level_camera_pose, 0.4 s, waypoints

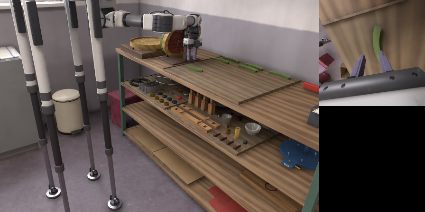R 204 459 1606, -1 100 1, 82 1 57, 36. Base. Camera 1365, 1 44 90, 100 -2 0
R551615652499600501582501557036 B500500500

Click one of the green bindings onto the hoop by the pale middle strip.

R554619654500600501582500557036
